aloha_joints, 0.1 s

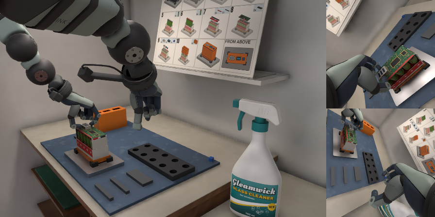R joints 154 48 37 116 37 -20 -59, 476 -193 179, -1 0 -100, 76 65 0, 31, tips 12 9 91, 13 69 92, 6 36 62, -8 34 56. L joints 143 13 51 129 55 8 22, 445 86 101, 0 -1 -100, -100 -8 0, 13, tips 15 -21 90, 15 -57 92, 6 -37 55, -8 -35 49. Torso joints 711. Base. Camera 192 -672 378, 55 79 -28, 81 -58 -2
[2.501, 0.229, 0.885, 2.252, 0.951, 0.132, 0.378, 0.16, 0.015, -0.021, 0.090, 0.015, -0.057, 0.092, 0.006, -0.037, 0.055, -0.008, -0.035, 0.049, 2.690, 0.836, 0.653, 2.017, 0.640, -0.357, -1.021, 0.38, 0.012, 0.009, 0.091, 0.013, 0.069, 0.092, 0.006, 0.036, 0.062, -0.008, 0.034, 0.056, 0.711, 0.000, 0.000, 0.000]

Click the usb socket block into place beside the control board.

[2.510, 0.232, 0.888, 2.249, 0.952, 0.121, 0.373, 0.16, 0.015, -0.022, 0.090, 0.015, -0.057, 0.092, 0.006, -0.037, 0.060, -0.008, -0.033, 0.054, 2.690, 0.836, 0.653, 2.018, 0.641, -0.357, -1.021, 0.38, 0.012, 0.010, 0.091, 0.013, 0.069, 0.092, 0.006, 0.036, 0.061, -0.008, 0.034, 0.056, 0.711, 0.000, 0.000, 0.000]
